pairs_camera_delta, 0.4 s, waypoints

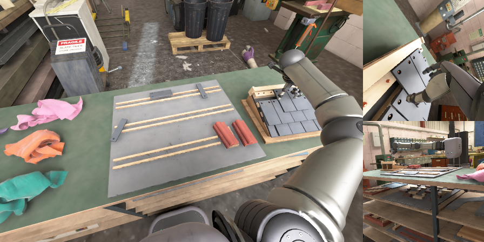R 472 -105 614, 3 69 73, 99 -12 7, 44, tips 14 0 104, 12 75 105, 5 38 53, -8 36 47. Base. Head -14 53. Camera 1358, 0 -61 -80

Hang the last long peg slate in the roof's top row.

position x=+0 y=-11 z=-24 grip=+1 thumb thumb_x=-1 thumb_y=+0 thumb_z=+0 index index_x=+0 index_y=+4 index_z=+0 middle middle_x=+0 middle_y=-1 middle_z=+7 ring ring_x=+0 ring_y=-2 ring_z=+7 | base forward=+0 left=+0 turn_left=+0.0
